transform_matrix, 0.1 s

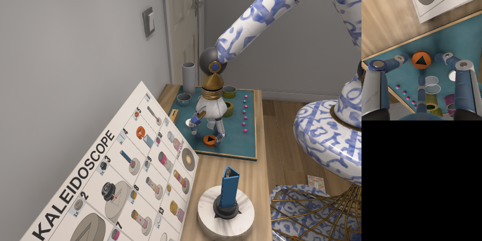R 434 295 862, 0 0 -100, 88 -48 0, 63, tips 0 -39 147, 34 20 146, -34 20 147. Base. Camera 158 806 1364, 49 -63 -61, -81 -58 -5
matrix: 0.478 0.878 0.001 0.434 0.878 -0.478 -0.001 0.295 0.000 0.001 -1.000 0.862; gripper: 0.063; thumb: 0.000 -0.039 0.147; index: 0.034 0.020 0.146; middle: -0.034 0.020 0.147
base: 0.000 0.000 0.000

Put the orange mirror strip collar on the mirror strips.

matrix: 0.478 0.878 0.003 0.433 0.878 -0.478 0.001 0.297 0.002 0.002 -1.000 0.846; index: 0.034 0.019 0.146; middle: -0.033 0.019 0.147
